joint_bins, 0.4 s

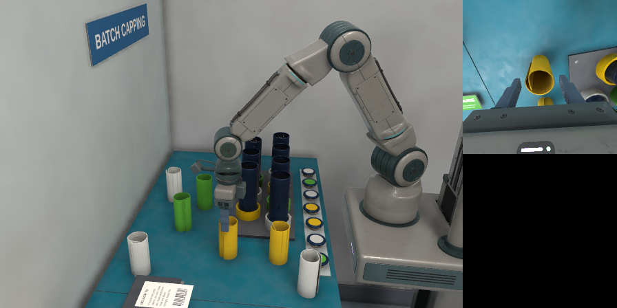R joints -27 28 -12 111 8 42 14, 508 139 117, 0 0 -100, -6 -100 0, 67. Torso joints 488. Base. Camera 369 1061 756, 13 -89 -43, -99 -14 0

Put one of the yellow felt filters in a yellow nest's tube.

128 128 128 128 128 128 128 62 128 128 128 128
